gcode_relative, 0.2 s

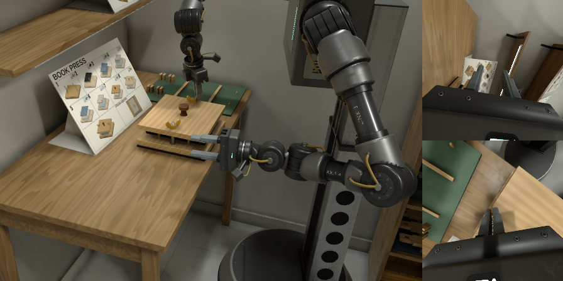R 414 -184 124, -15 -9 -98, -53 85 0, 4. L 378 295 198, 99 -16 -5, 5 1 100, 40. Base. Camera 294 1355 854, 3 -86 -51, -100 -7 6

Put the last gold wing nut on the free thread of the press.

T1 G91 G1 X-1.0 Y3.3 Z-1.1 A-0.1 B0.0 C-7.5 S0.0
